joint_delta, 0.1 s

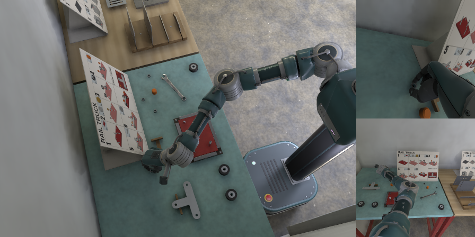R joints 69 15 -77 58 31 -74 91, 735 -69 15, 10 11 -99, 77 -64 1, 4, tips 15 33 124, 16 60 125, 6 44 72, -10 40 64, -21 40 57. Torso joints 717. Base. Camera 730 291 1245, -12 -40 -91, -96 29 0

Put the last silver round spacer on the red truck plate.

R501512503528500484505496t501513496i501488496m500500497r500500497l501501498
